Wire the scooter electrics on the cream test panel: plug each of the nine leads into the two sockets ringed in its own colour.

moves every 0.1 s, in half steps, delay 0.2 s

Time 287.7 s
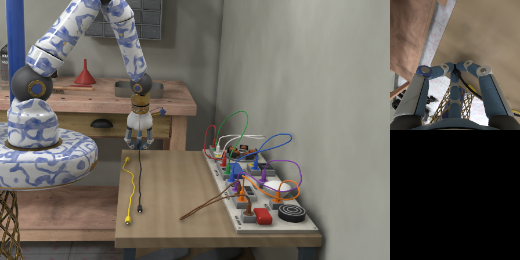C516 R457632657495595532509532406008t500489644i510505645m489506645e428501614

R548438476472482499500t500513493i482491489m519490488
R561436467469480500500t500513492i481490488m520490487
R571436462468480499500t500514491i480490487m521489486
R575440459469478500500t500515491i479489486
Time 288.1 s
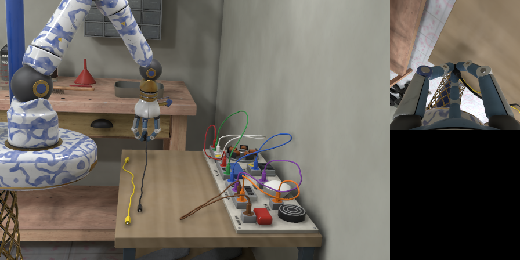C516 R465620653493599515520516403007t500489644i510505645m489506645e420499618

R576440460469476500500i479488485m522488484
R575440459472476499500t500516490i478488484m523487483
R576440458474476496500i477488484m524487483
R576440458477476495500
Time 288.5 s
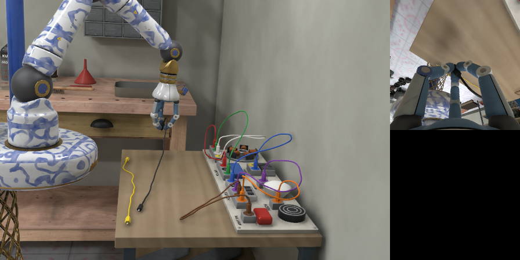C516 R481607643493599492536495407007t500490644i510505645m489506645e423502621

R577440459479476496500
R575440459480476495500
R573442458484476492500
R574444457487476490500
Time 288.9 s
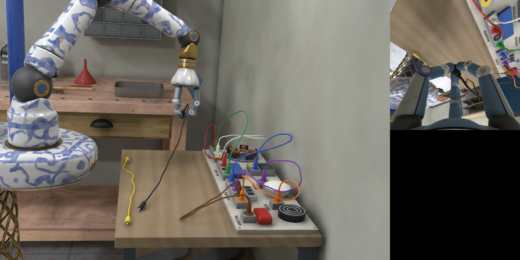C516 R497594634498597475551480416007t500490644i510505645m489506645e428505622

R570462459489476488500
R563494464490476486500
R552532469491476485500
R543568473494476482500
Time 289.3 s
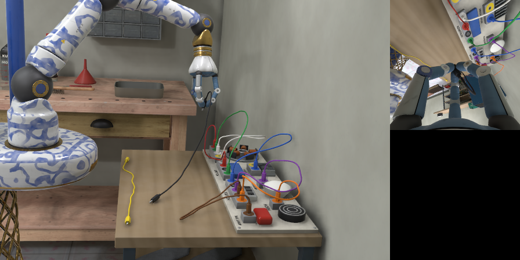C516 R513584624511594467563468429006t500490644i510505645m489506645e432507620

R535590477495476481500
R532600480497476479500
R529602483499478478500
R525598483499480478500
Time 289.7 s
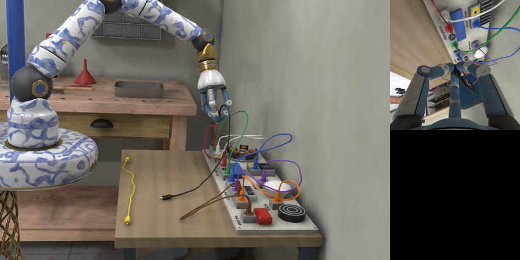C516 R523599618528590466569457443006t500490644i510505645m489506645e435510622

R521590485500484481500
R512578491501488487500
R506558494501492491500
R501536498
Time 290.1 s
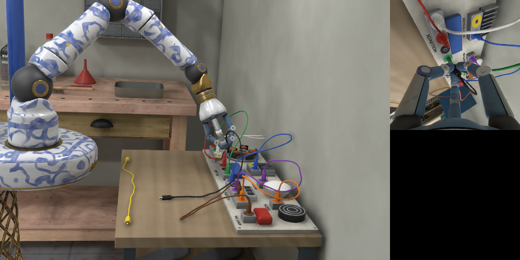C516 R530619615544584470570446452006t500490644i510505645m489506645e439518628

R498520499
hold
Rt500517490i476489484m525488483
hold
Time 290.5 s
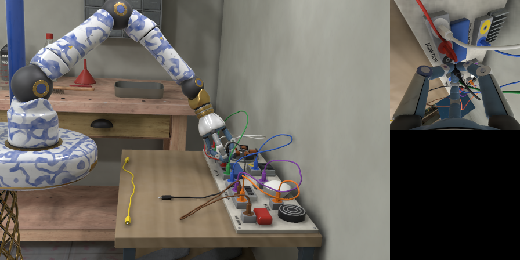C516 R530626614547583471569445454006t500490644i510505645m489506645e440521630

hold
hold
R501508503509500512500
R501514503514500523500
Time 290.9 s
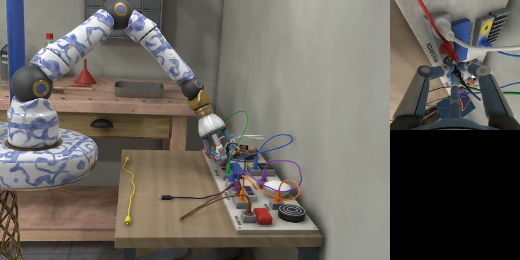C516 R530626614547583471569445454006t500491644i510506645m489506645e440520630

R503510495510500518500
R503506495
R501508498502500501500
R500508500
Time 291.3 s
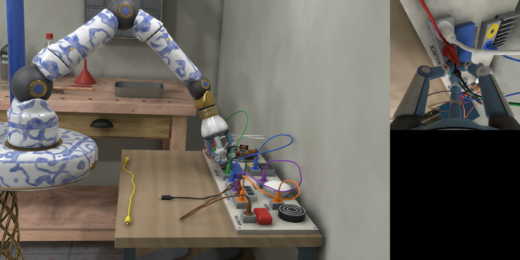C516 R530628615537590477575456451006t500491644i510506645m489506645e446520621

R498510499
R498512499
R500510500
hold
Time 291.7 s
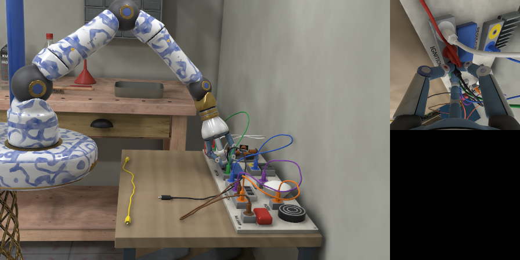C516 R530630614538590477575456450006t500491644i510506645m490507645e446521621

hold
R501514498t500519487i472485479m529484478
R504520498t500523483i468482472m533481471
R503522499t500523483i467482471m534481470
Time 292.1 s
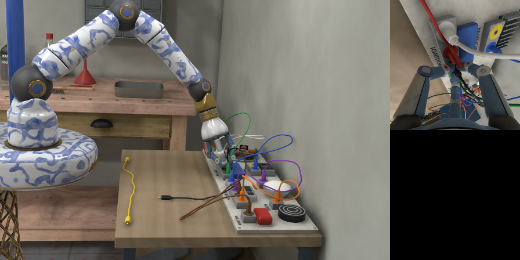C516 R530630615538590477575456450006t500491644i510507645m490507645e446521622

R500520500m534480469
Rt500521485i467481470
R501518498t500520486i467479469m533478469
R502518497
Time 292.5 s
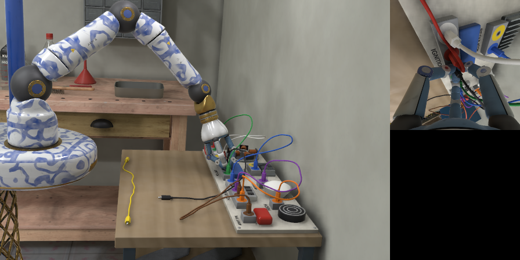C516 R530632615538590477575456450005t500494641i509508645m490508645e447522622

hold
hold
R501510498
R500504500t500515491i474483479m527483479
R500502500t500506497i490494495m510494495
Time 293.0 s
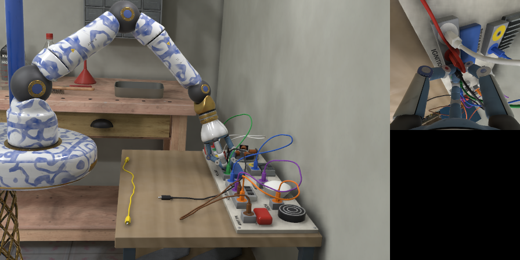C516 R530632615538590477575456450005t500494641i509508645m490508645e447522622

Rt500500499i500501500m500501500
Rt500499499i500501500m499501500
Rt500499499i501501499
Rt500498500m500500499
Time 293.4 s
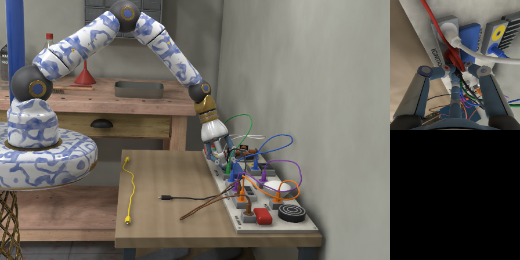C516 R530631615537590477575456450008t500493642i511509646m488509646e447522622

Rt500497501i501500499m499500499
R500494500t500496501i502501499m498501499
R499486502t500495502i502501500m498501500
R494472506t500485504i509504501m491504501
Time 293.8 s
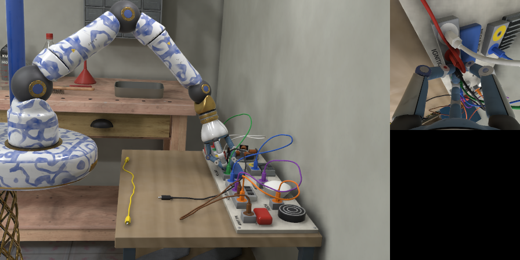C516 R530632615537590477575456450010t500492640i512509645m487510645e447521622

R485460509t500485504i511505502m490505501
R473452516t500487503m491504501
R463446522t500493502i506502501
R461432525t500496501
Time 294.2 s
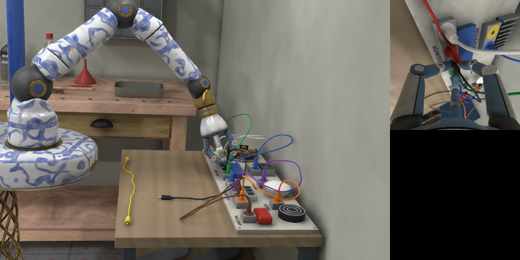C516 R528625616538590477575456450033t500477645i521513646m479513646e442516621

R467418522
R474410515501500503500m499500500
R479408508501496506500
R484414499500488512500
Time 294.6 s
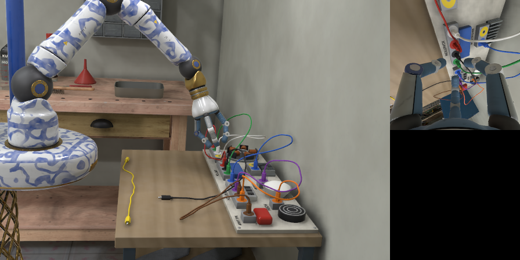C516 R520609621538590477575456451041t500472646i524514647m476515646e431506619

R489428491499480516500t500502500i498498500m502498500
R493436484501476522500t500507500i496497500m507496500
R494444480501474524500t500509500i496497500m508495500
R492458471501470524500t500504500i495498500m504498500
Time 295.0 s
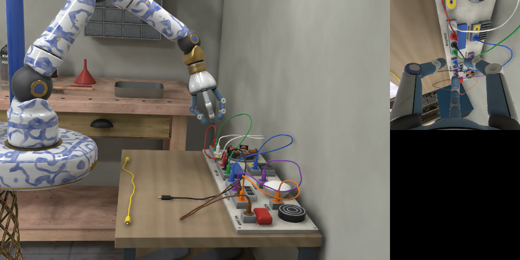C516 R516592621532593482584463459039t500472646i524514647m476514646e426499610

R489472465502470523500t500504500i495498500m504498500
R484490457502470523500t500503499i495498498m504498498
R481508451502470523500t500513495i484491492m516490492
R479520447503468521500t500502500i496498499m503498499
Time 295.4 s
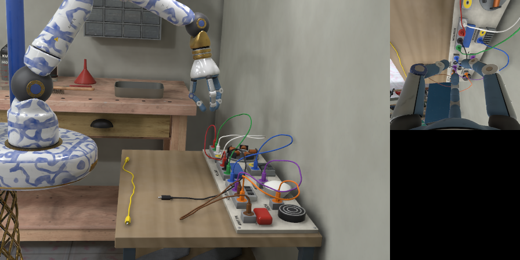C516 R514583614519598489596479479025t500480646i518511647m482510646e428498602

R477524443503468521500t500509496i488493494m511493494
R477522443503468518500t500494503i507504504m492505504
R477524443503466518500
R475524442503466518500
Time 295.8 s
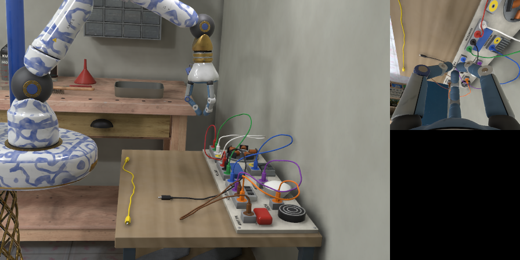C516 R509587603506600494600495503004t500488643i508505642m492504642e430498596

R474524439502466515500
R472524438502464513500
R474524439500464512500
R472524438500464512500
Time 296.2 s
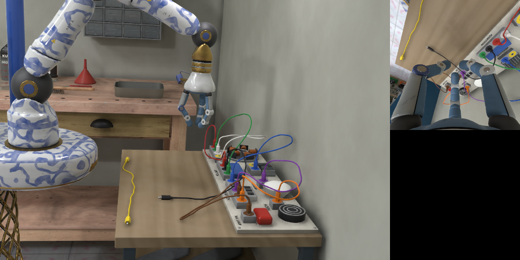C516 R503593590495600496596506529021t500481646i516509646m484509646e432498590

R472526438498464511500
R471526437497462508500
R472526435497462508500
R471524437497462505500e497498489
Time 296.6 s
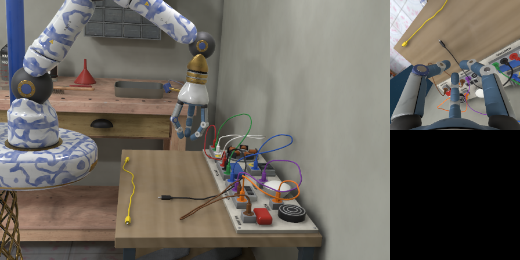C516 R497598577489599493583513554022t500481647i516510646m484510646e432499585

R471526437495464504500
R471524440493464503500
R474522444493466503500
R480516457493476503500
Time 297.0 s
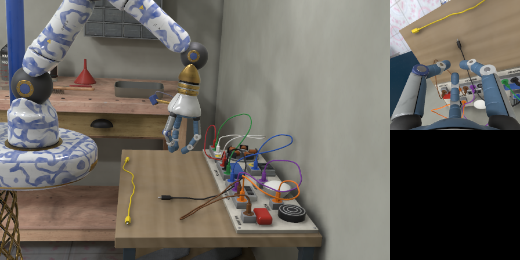C516 R490604563488598488565517574022t500481647i516510646m484510646e431498581

R486510473496484502500
R494504487
hold
hold
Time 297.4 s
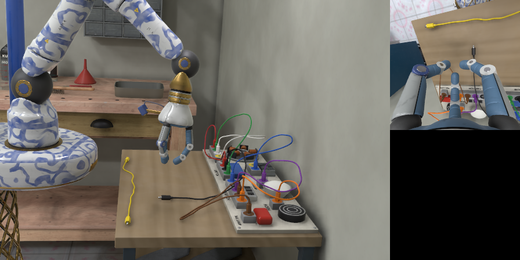C516 R486607554489598483551521583022t500481647i516510646m484510646e431498580

hold
hold
R501504503496504500500
R501510506493510500500
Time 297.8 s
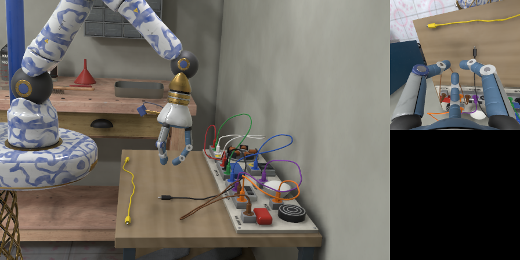C516 R486607554489598483551521583022t500481647i516510646m484510646e431498580

R504516509488518500500
R506520513485526502500
R507526516483532501500
R505528515484534499500
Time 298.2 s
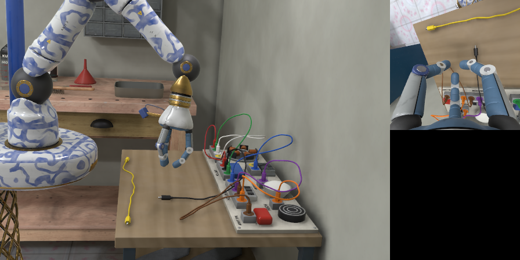C516 R487611556485596476561528574022t500481647i516510646m484510646e435500583

R505528515485534498500
R507528516489534495500
R506530518494536494500
R505530515500536493500
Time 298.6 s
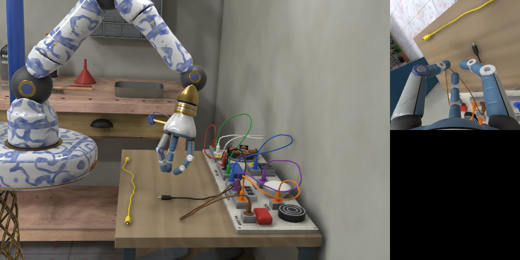C516 R488617559479593471578534552022t500481647i516510646m484510646e442505589

R505528515506534494500
R506528513510536492500
R504528512514534492500
R503528511516532493500
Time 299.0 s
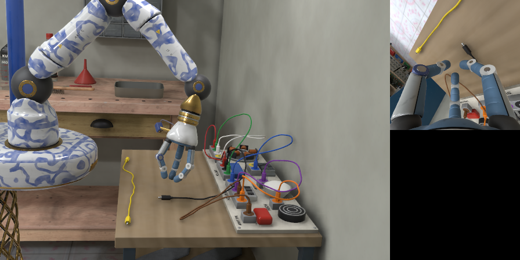C516 R489623563477595479591529530022t500481647i516510646m484510646e446509588

R505528508516528493500
R504530505515524495500
R501526503511516497500
R499518502506508499500
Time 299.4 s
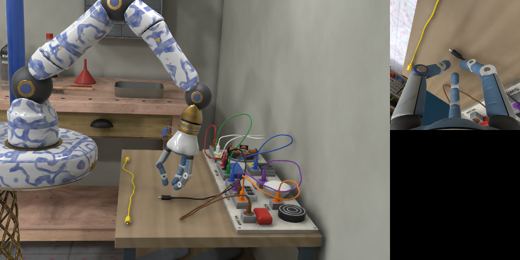C516 R490630565478597495597523512022t500481647i516510646m484510646e449512583

R499510502
R500502500501500498500
hold
hold
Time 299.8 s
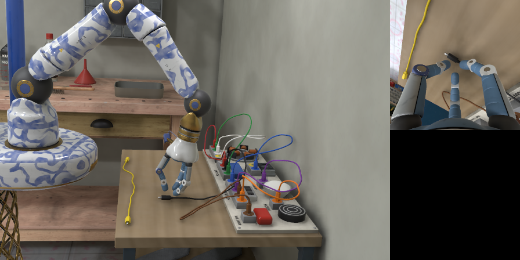C516 R490633566478598498597522509022t500481647i516510646m484510646e450513582

hold
R494510506500502500500
R486520510
R488524509500502500500
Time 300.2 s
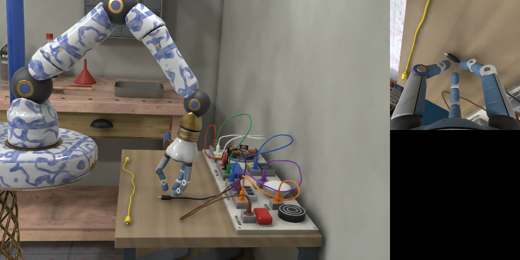C516 R490633566479598499597521509022t500481647i516510646m484510646e450513582

R492522502
R493514500
R491506499
R489506498
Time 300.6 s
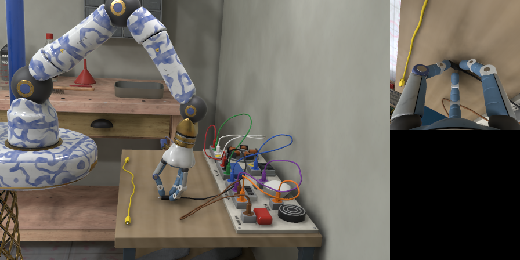C516 R488637567479598499597521508021t500482646i516510646m484510646e451514582

R488506500t500500501i498499500m501499500
R488508500500500504500t500501501i496498500m503498500
R491510499498500511500
R494510499499500513500t500496502i496497500m504498500
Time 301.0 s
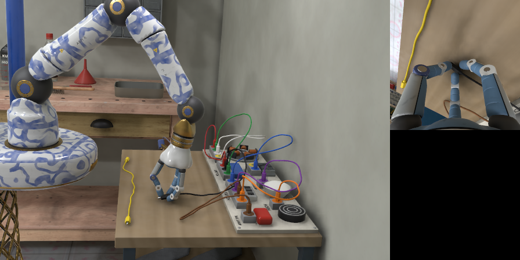C516 R486638567478597499597522508017t500486645i515509646m484509646e451514582

R496508500499500513500i496498500m504498500
R494502499500500512500t500496502i500499500m500500501
R493494500t500505498i495497497m505497497
R496478500t500508496i494497496m506497496
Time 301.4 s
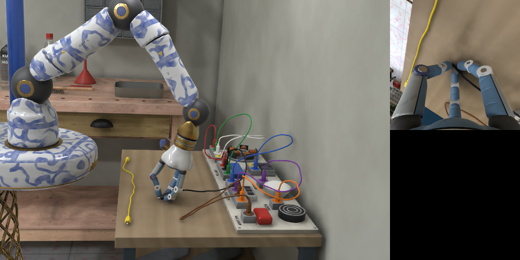C516 R485638567469595498595531508014t500483646i512507647m487507646e453517583

R498464499499500502500t500507497i490495495m509495495
R501474498i490495494m510496495
Rt500504499i489495494m511495495
R500498500t500505498i488495494m512495494
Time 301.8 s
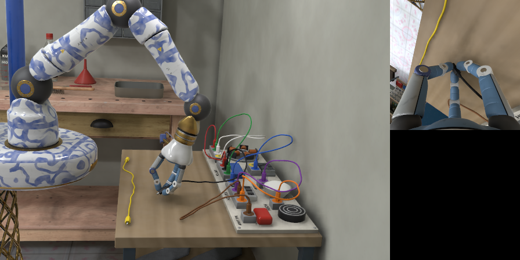C516 R484633567468595498594533507009t500487644i511505645m488506645e451515583

Rt500507497i487495493m513495493
Ri486494493m514495493
Rt500508496i485494492m515494492
R503494499503498499500t500508496i484493491m516494491
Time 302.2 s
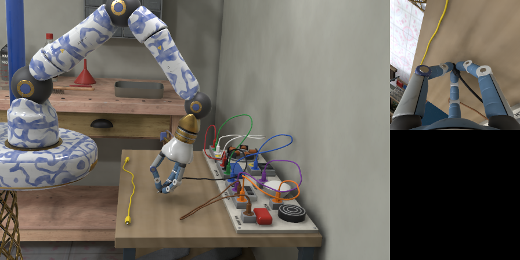C516 R484632567467594498594533507008t500488645i510505645m488506645e451515583

R506484501505496496500t500509496i483493490
R512466503511492490500t500510495i482492489m518493490
R522446507518486486500i481492488m519492489
R531432507522484483500t500511494i480491487m520492488
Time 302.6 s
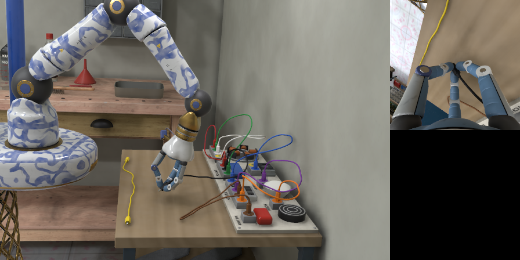C516 R486629567471596501595529512008t500489644i510505645m489506645e449512581

R537426509523482481500i479491486m521491487
R543422510525480478500t500512493i478490485m521491486
R548422511525482478500t500513492i477490484m522490485
R550422510524482477500m523490484
